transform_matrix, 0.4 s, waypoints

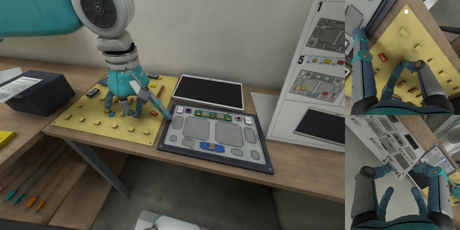R 441 -182 382, 10 -26 -96, 1 97 -26, 60, tips 0 -37 123, 36 0 123, 0 36 123, -36 0 123. L 370 163 22, 0 0 -100, -100 1 0, 0, tips 0 6 123, 86 0 117, 0 -7 123, -84 0 118. Base. Head 13 46. Camera 155 18 259, 68 16 -72, 22 -97 0
right matrix: -0.995 0.014 0.103 0.441 -0.013 0.966 -0.257 -0.182 -0.103 -0.256 -0.961 0.382; gripper: 0.060; thumb: 0.000 -0.037 0.123; index: 0.036 0.000 0.123; middle: 0.000 0.036 0.123; ring: -0.036 0.000 0.123
left matrix: -0.009 -1.000 0.001 0.370 -1.000 0.009 0.001 0.163 -0.001 -0.001 -1.000 0.022; gripper: 0.000; thumb: 0.000 0.006 0.123; index: 0.086 0.000 0.117; middle: 0.000 -0.007 0.123; ring: -0.084 0.000 0.118
base: 0.000 0.000 0.000
head: 0.227 0.797

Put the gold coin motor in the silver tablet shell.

right matrix: -0.995 0.015 0.103 0.441 -0.013 0.966 -0.257 -0.182 -0.104 -0.256 -0.961 0.382; thumb: 0.000 -0.036 0.123; index: 0.037 0.000 0.123; middle: 0.000 0.037 0.123; ring: -0.037 0.000 0.123
left matrix: -0.011 -1.000 0.003 0.370 -1.000 0.011 0.001 0.163 -0.001 -0.003 -1.000 0.029; thumb: 0.000 0.003 0.121; index: 0.089 0.000 0.115; middle: 0.000 -0.001 0.120; ring: -0.083 0.000 0.119
head: 0.224 0.795
